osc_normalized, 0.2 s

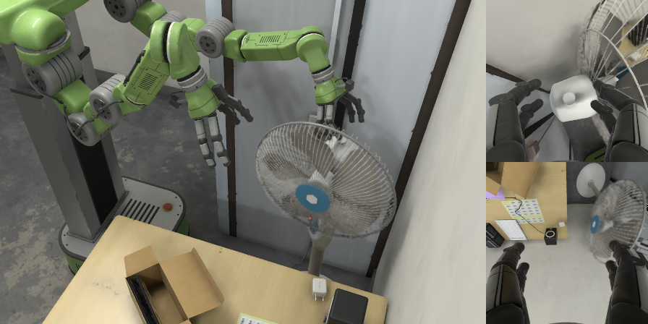R 620 -296 1185, 49 0 -87, 0 100 0, 126, tips 18 -74 147, 18 74 147, -18 74 147, -18 -74 147. L 831 42 1001, 53 -22 -82, -45 -89 -5, 80, tips 18 48 147, 18 -48 147, -18 -48 147, -18 49 146. Camera 926 -1044 1946, -24 65 -72, 94 35 0

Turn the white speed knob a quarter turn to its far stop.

[0.000, -0.001, 0.000, 0.000, 0.000, 0.000, -1.00, 0.000, 0.000, 0.000, 0.000, 0.000, 0.000, 0.000, 0.000, 0.000, 0.000, 0.000, 0.000, -0.104, 0.073, 0.240, 0.001, 0.003, 0.045, -0.27, 0.000, 0.000, 0.000, 0.000, 0.000, 0.000, 0.000, 0.000, 0.000, 0.000, 0.000, 0.000]
